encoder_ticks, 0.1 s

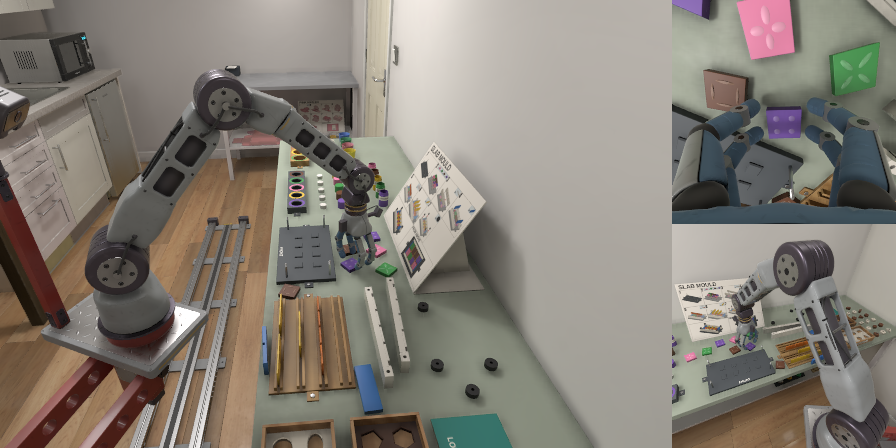R joints 48 35 97 0 48 76, 704 -430 28, 0 0 -100, -55 -84 1, 51, tips 18 -34 147, 18 34 147, -18 34 147, -18 -34 147. Torso joints 296. Base. Camera -228 -739 708, 80 32 -50, 36 -93 -1
2590,2444,3156,2043,2591,2911,51,18,-34,147,18,34,147,-18,34,147,-18,-34,147,296,0,0,2048

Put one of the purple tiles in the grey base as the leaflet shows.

2594,2420,3180,2044,2592,2907,52,18,-34,147,18,34,147,-18,34,147,-18,-34,147,296,0,0,2048
